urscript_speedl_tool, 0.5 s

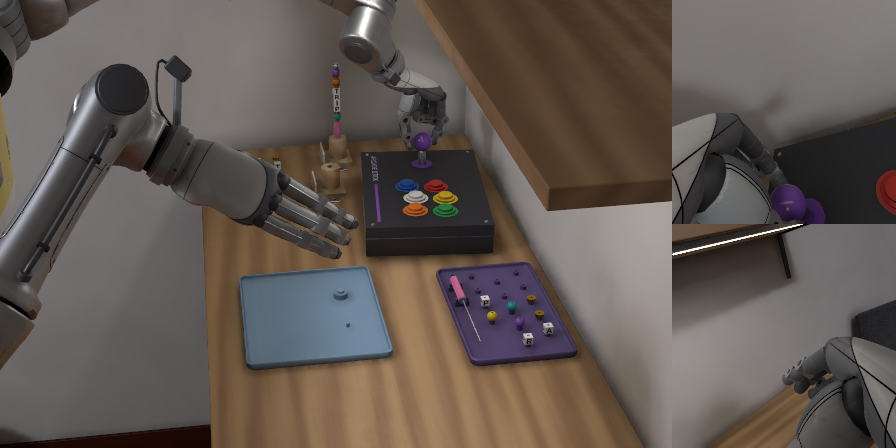R -48 557 1084, 56 66 50, 68 -2 -73, 104, tips 9 -10 133, 25 112 135, 7 113 135, -11 113 131. L 134 813 1846, -1 100 0, -89 -1 -45, 16, tips 15 -29 134, 16 -75 135, 7 -47 70, -11 -45 62. Base. Camera 1680, -1 47 88, 100 2 0

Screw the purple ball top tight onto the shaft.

speedl(in_tool([0.000, -0.001, 0.000, 0.00, 0.00, 0.00]), a=5) # right
rq_move(0) # right
set_thumb([0.000, 0.000, 0.000]) # right
set_index([0.000, 0.000, 0.000]) # right
set_middle([0.000, 0.000, 0.000]) # right
set_ring([0.000, 0.000, 0.000]) # right
speedl(in_tool([-0.002, 0.000, -0.001, 0.01, 0.00, 0.23]), a=5) # left
rq_move(214) # left
set_thumb([-0.001, 0.017, 0.005]) # left
set_index([-0.004, -0.025, 0.005]) # left
set_middle([0.000, -0.001, 0.004]) # left
set_ring([0.000, -0.001, 0.000]) # left
set_base([0.000, 0.000, 0.000])
